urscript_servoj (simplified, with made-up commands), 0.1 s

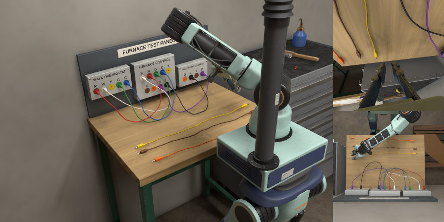R joints -39 57 -68 119 53 24 21, 479 -247 97, 14 -55 -82, 97 24 0, 21. Torso joints 407. Base. Camera -622 742 785, 77 -42 -48, -51 -86 -6
servoj([-0.6826, 1.0008, -1.1789, 2.0715, 0.9329, 0.4115, 0.3732])
rq_move(216)
set_torso([0.407])
set_base([0.000, 0.000, 0.0000])

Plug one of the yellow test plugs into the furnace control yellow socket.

servoj([-0.6885, 1.0835, -1.2064, 2.0781, 0.9453, 0.4756, 0.5076])
set_base([0.000, 0.000, 0.0001])
